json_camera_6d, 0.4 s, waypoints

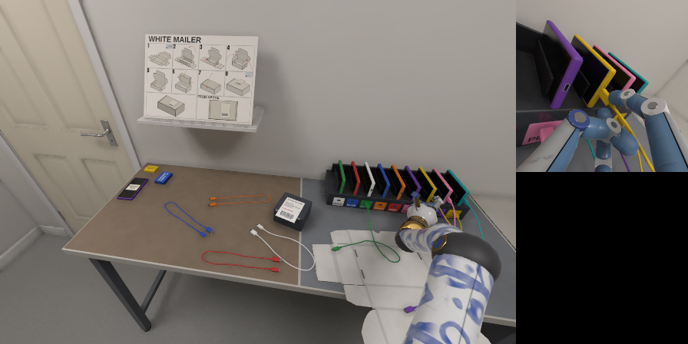R 654 110 882, 70 -43 57, 72 41 -56, 25, tips 0 28 100, 14 10 147, -13 11 146. Base. Camera 721, 0 -80 -60
{"arm": {"position": [0.654, 0.110, 0.882], "rotation": [-0.006, -0.805, -0.594, 0.718, 0.410, -0.563], "gripper": 0.025, "thumb": [0.000, 0.028, 0.100], "index": [0.014, 0.010, 0.147], "middle": [-0.013, 0.011, 0.146]}, "base": [0.000, 0.000, 0.000]}

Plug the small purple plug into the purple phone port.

{"arm": {"position": [0.645, 0.112, 0.880], "rotation": [-0.006, -0.804, -0.594, 0.718, 0.410, -0.563], "gripper": 0.022, "thumb": [0.000, 0.028, 0.099], "index": [0.013, 0.008, 0.147], "middle": [-0.013, 0.008, 0.147]}, "base": [0.000, 0.000, 0.000]}
